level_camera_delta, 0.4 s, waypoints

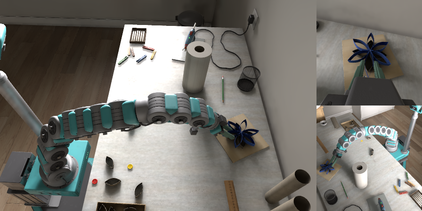R 298 832 468, 69 72 6, 9 0 -100, 25. Camera 895, 0 81 59, 100 0 0

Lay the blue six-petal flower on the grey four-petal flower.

R500500500500500500512
